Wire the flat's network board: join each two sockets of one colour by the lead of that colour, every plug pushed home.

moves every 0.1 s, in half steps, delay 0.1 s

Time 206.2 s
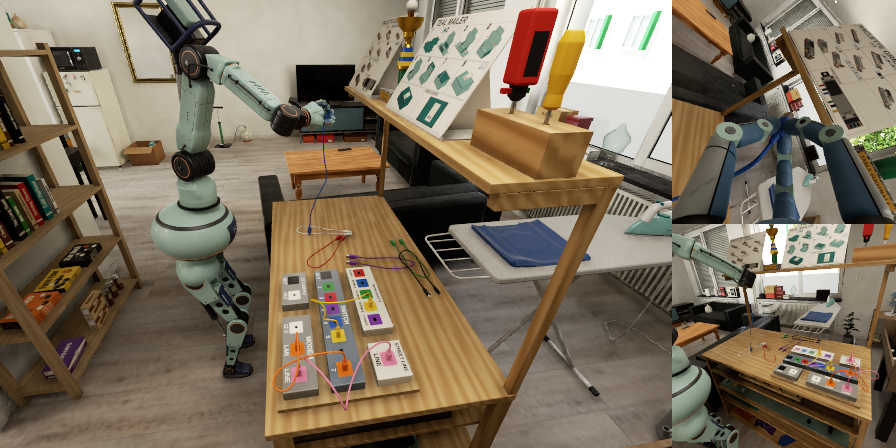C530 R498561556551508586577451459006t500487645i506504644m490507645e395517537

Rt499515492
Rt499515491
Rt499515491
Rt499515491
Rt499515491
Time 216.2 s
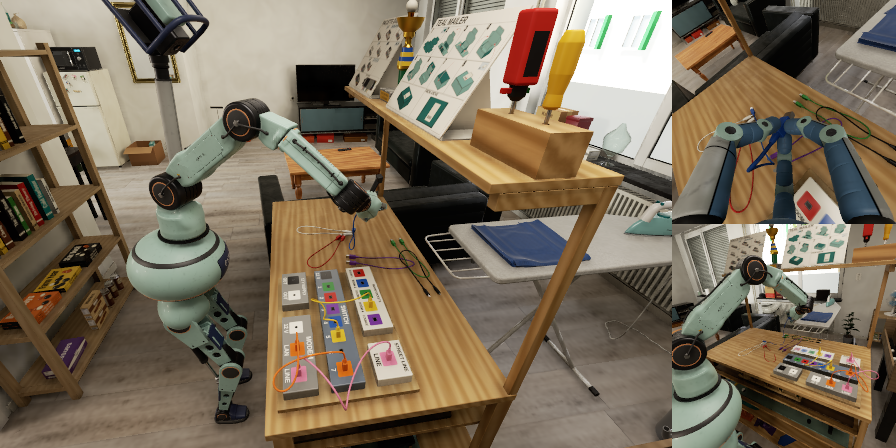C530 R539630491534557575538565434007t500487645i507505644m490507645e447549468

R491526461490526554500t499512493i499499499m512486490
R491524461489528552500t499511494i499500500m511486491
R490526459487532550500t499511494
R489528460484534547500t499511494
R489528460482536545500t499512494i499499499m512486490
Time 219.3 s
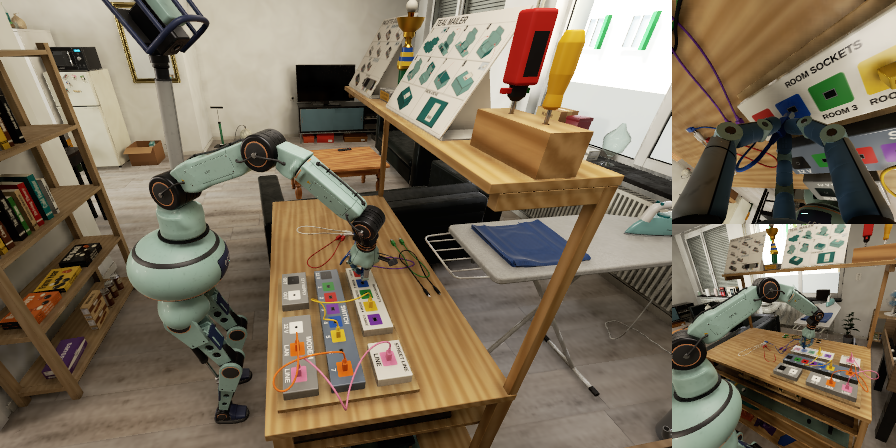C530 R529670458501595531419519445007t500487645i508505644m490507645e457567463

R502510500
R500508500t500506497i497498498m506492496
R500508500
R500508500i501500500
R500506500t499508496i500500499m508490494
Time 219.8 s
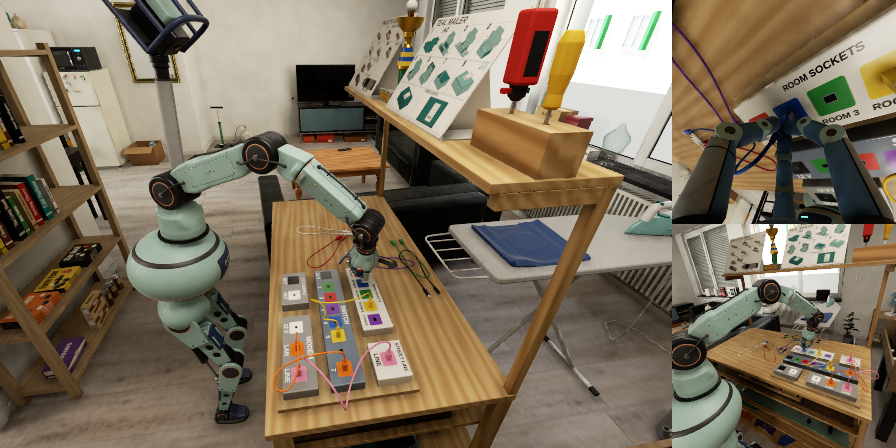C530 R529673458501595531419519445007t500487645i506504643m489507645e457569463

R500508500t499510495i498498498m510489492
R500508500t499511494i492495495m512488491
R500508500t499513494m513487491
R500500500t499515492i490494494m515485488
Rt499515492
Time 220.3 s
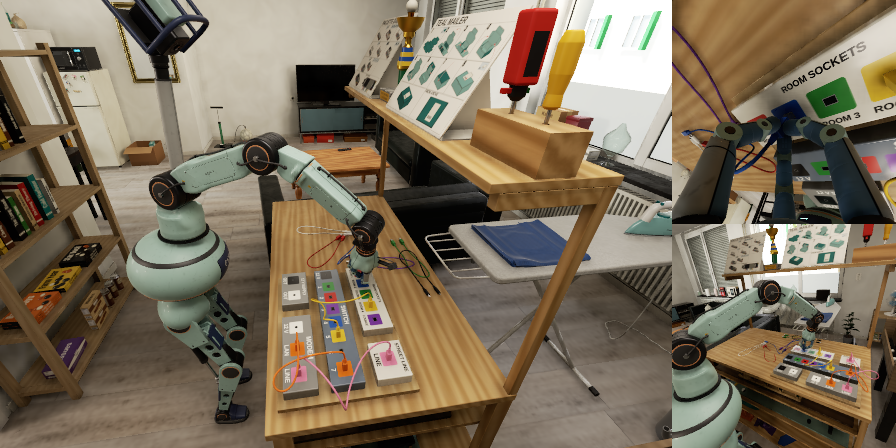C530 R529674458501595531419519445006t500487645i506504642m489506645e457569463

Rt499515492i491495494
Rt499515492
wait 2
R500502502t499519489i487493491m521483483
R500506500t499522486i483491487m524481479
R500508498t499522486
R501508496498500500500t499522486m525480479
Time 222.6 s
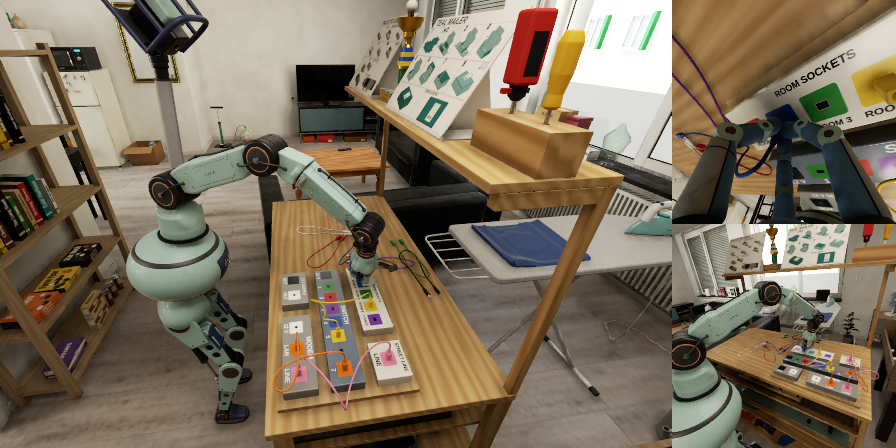C530 R529675456501596529419518444003t500488644i503502641m489507644e458570462

R502516500t499525483m528477473
Rt499525483
Rt499525483
Rt499525483i487493491
Rt498525483
R500516500t498525483
Rt498525483i487493492
Rt500523485i480488481m529483476
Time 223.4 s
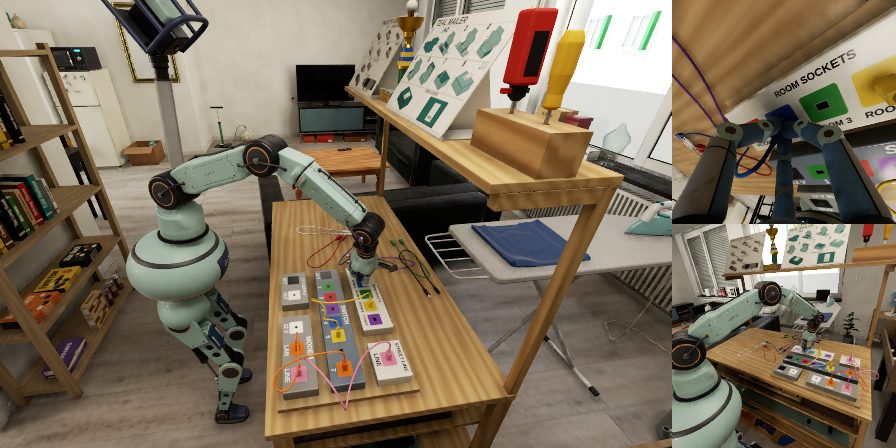C530 R529675456501596529419518444002t500488644i502502641m490507644e458570462

hold
hold
hold
R500516502
R500518502
R500518500i481488483m527480477
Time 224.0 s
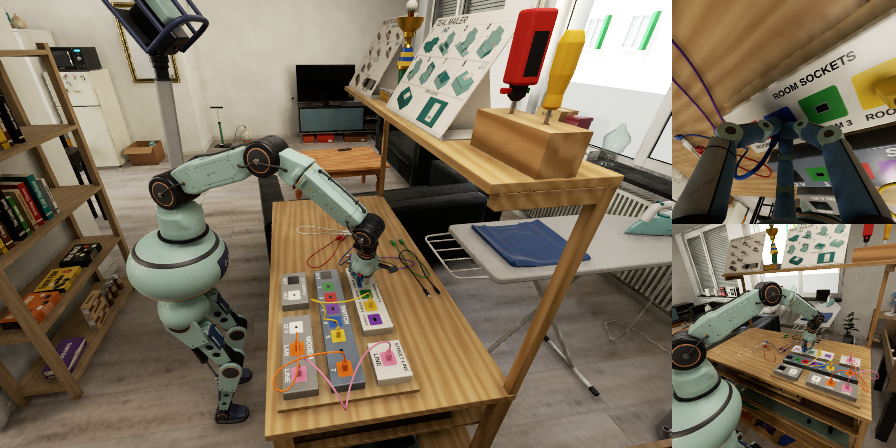C530 R529677456501596529419518444002t500489644i502502640m491508644e458571462

hold
R499518502
R500520502
R500522502t500522486m528481477
hold
hold
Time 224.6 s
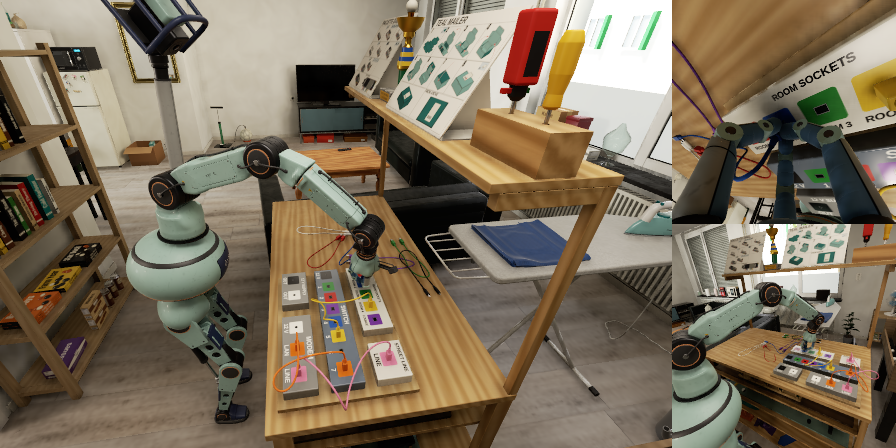C530 R529677456501596529419518444001t500489644i501502639m491508644e458572462

R500508502t500520488i483489486m526483480
R499512502t500510495i492495494m513492492
R499510502t500499500i501500500m499500500
R499504502t500497500i502501500m498501500
R500494502t500496500i504503500m496502500
R499480502t500493501i511506504m493502501
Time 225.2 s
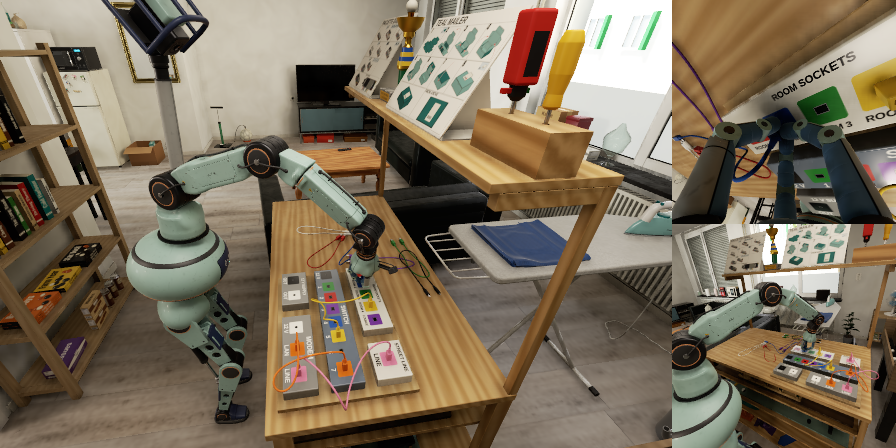C530 R529677456501596529419518444005t500486644i503502640m490510644e458571462

R499464502500500498500t500492502i515508506m491502502
R499452502499500494500t500495502m494501502
R497434503498500492500
R494416508496500493500i504502502
R486404520496498493500t500499500m499500500
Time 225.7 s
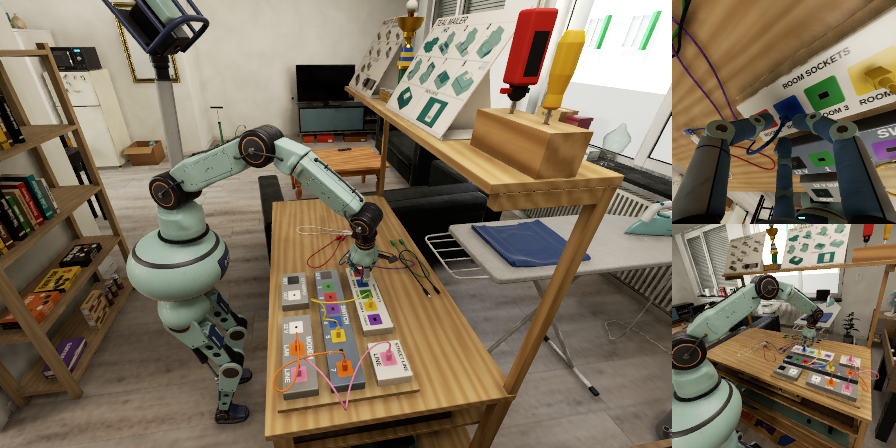C530 R529663456505596528420521444027t500478646i518511646m481512646e452558465

R479400534495494495500
R468418555492490502500
R457448578488486509500
R449476592485480514500
R445492599483478516500
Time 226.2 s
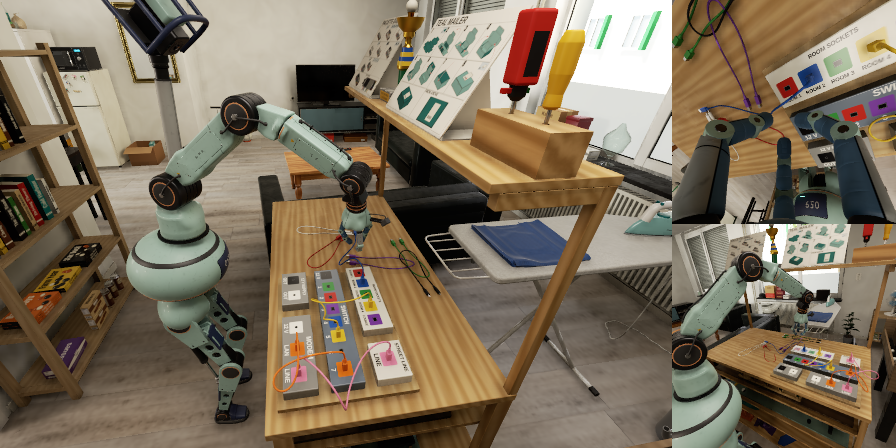C530 R521643471503598520425515435029t500477646i519511647m481511646e442541477

R444500601479476517500
R443502599477474516500
R444500601474472512500
R444500603474470510500
R444502603473468506500
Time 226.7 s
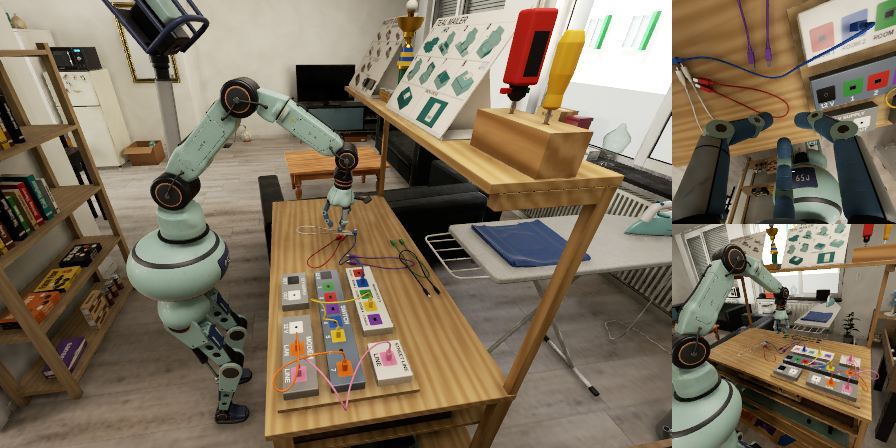C530 R505642497488599497443491419029t500477646i519511647m481511646e436535495

R444502601470466505500
R441506600472464502500
R441514600471462501500
R443524598473462498500
R446536595473462498500
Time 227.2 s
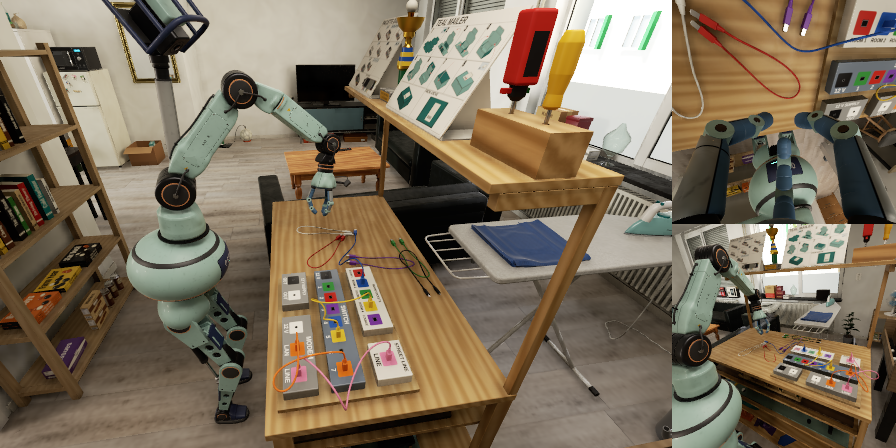C530 R489644524493594467472466410029t500477646i519511647m481511646e430535515

R449550590475464500500
R452562585477466499500
R456572576480470501500
R461582569484476502500
R468586559489482505500
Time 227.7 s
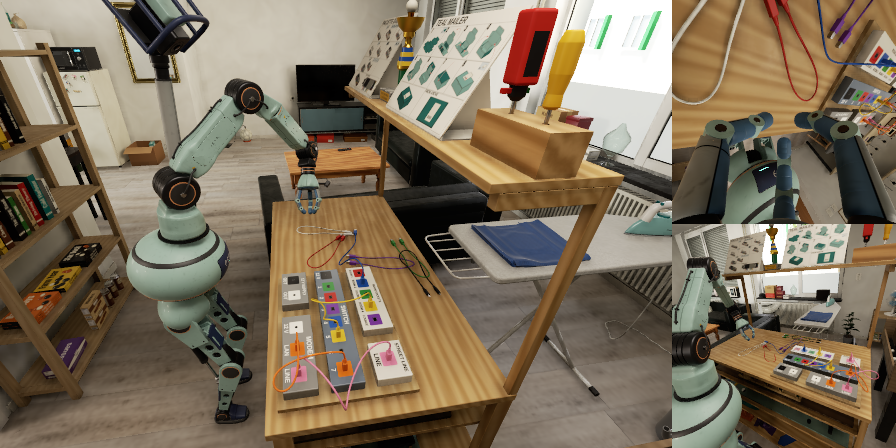C530 R476660547508584446500446416029t500477646i519511647m481511646e429547538

R474584547492486508500
R479572534496490507500
R485558524497494505500
R490544517499496502500
R494532512
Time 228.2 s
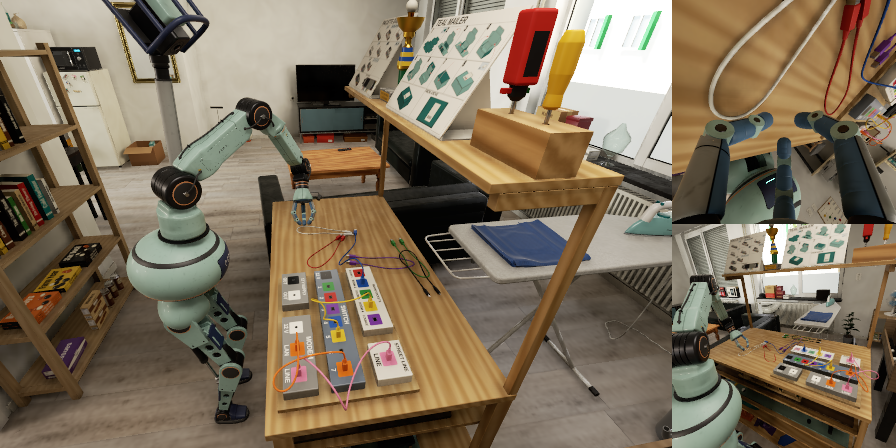C530 R470680557509580441511441420029t500477646i519511647m481511646e431562550

R497518507500498500500
R499508502
hold
hold
R500502500
R500504500
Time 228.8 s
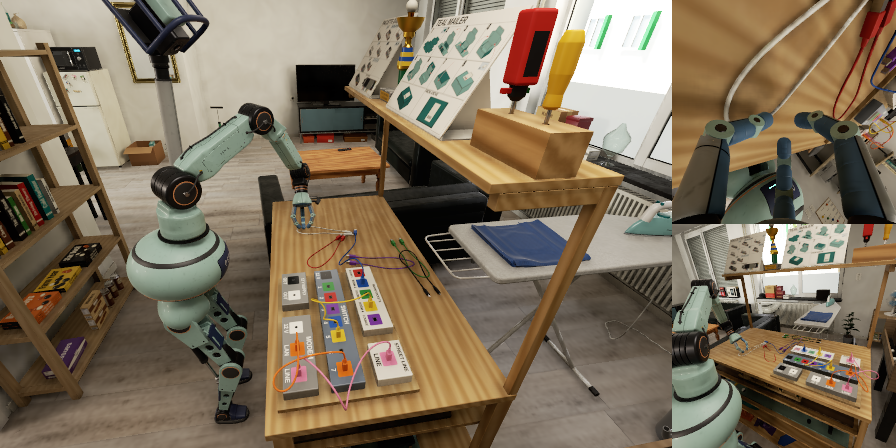C530 R469683558510580441512441421029t500477646i519511647m481511646e431564551

R500508500
R500510500
R500510500
R500510500
R500510500
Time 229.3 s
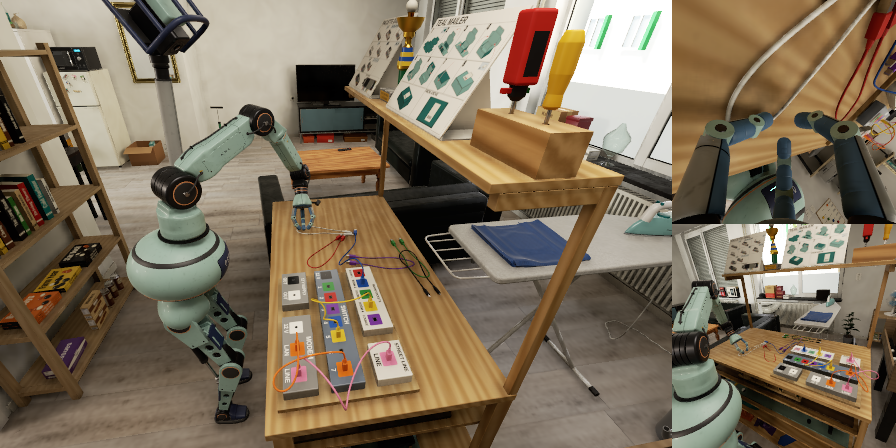C530 R469685558510580441512441421029t500477646i519511647m481511646e431566552

R500510502
R500508502
R500510500
R500500500t500498501
Rt500496502
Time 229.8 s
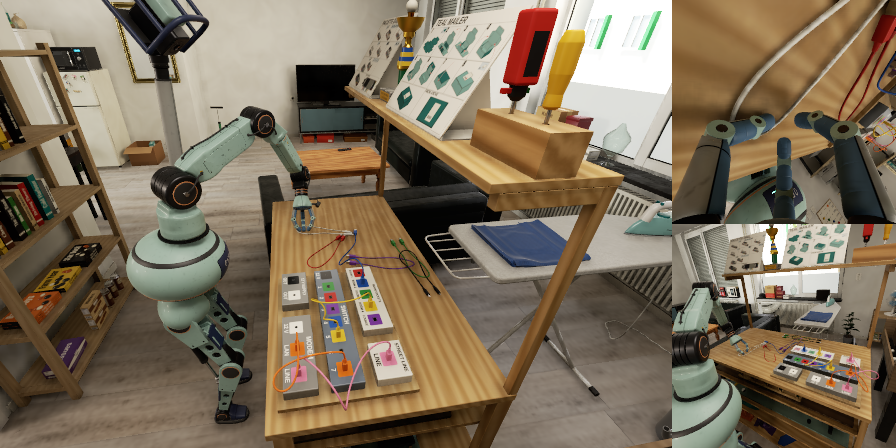C530 R469687559510580441512441420027t500481645i519511647m481511646e432567552

Rt500496502
hold
Rt500496502
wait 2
R494502501
R485502506500498502500t500495501
R474500510
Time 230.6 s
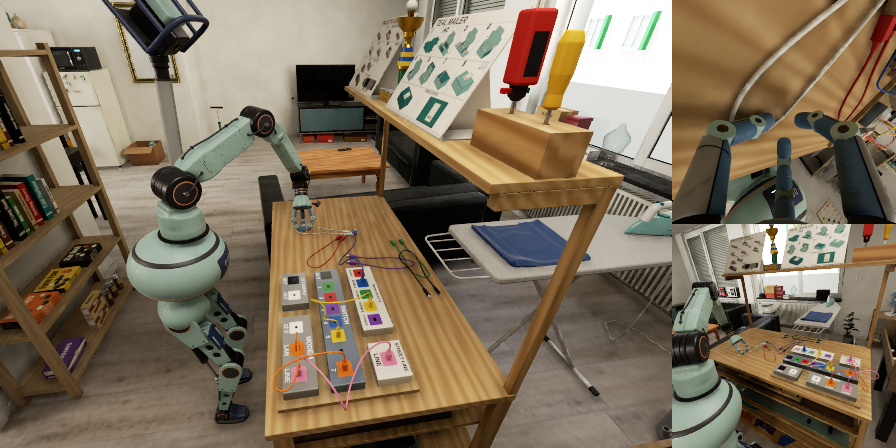C530 R469687559510581441513441420028t500479646i519511647m481511646e431566552

R467500516
R460502524t500495502
R455502529
R454502533
R455502537
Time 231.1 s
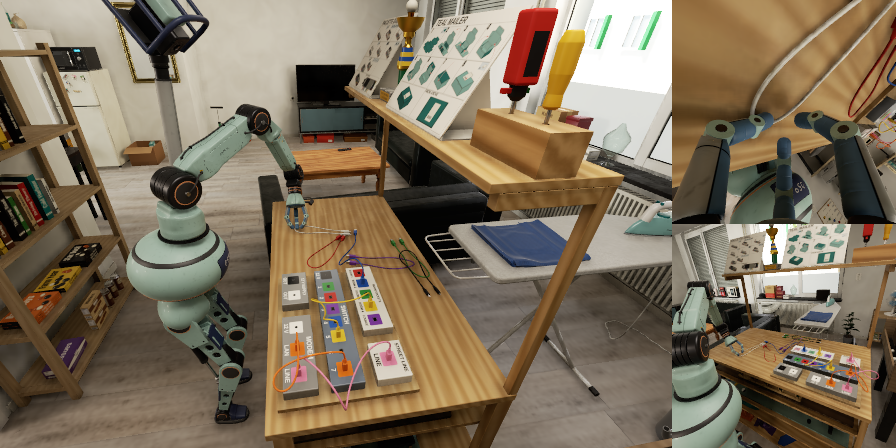C530 R459686565510581442513441420029t500478647i519511647m480511646e425566557

R458502541
R459502542
R463502544
R467502543
R474502537t500495501
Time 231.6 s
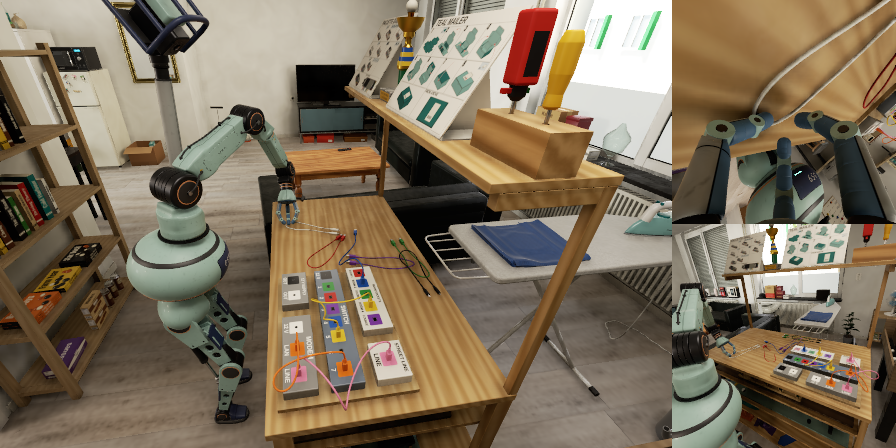C530 R448686576510581442513441421029t500477647i519511647m480511646e418568562

R479502532
R483502524
R488502517
R496500507
R501496498
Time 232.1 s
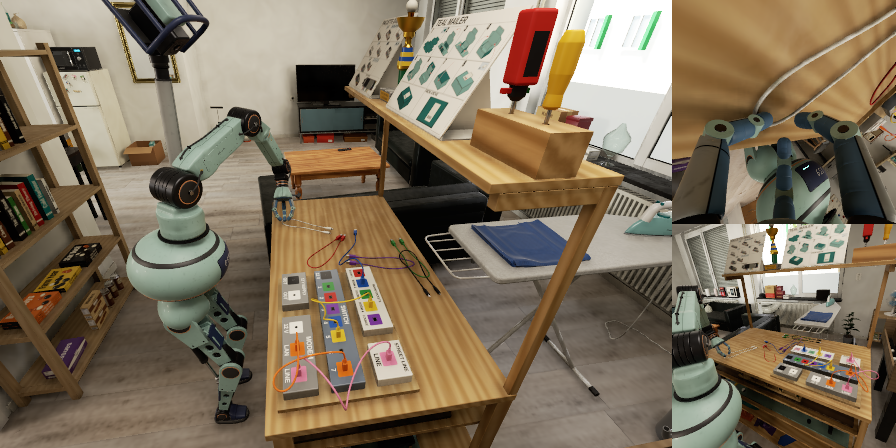C530 R444686582510581442513441421030t500477647i519511647m480511646e416570565

R504486493
R504476493t500499501
R503466495t500503499
R503458495t500504499
R501462496
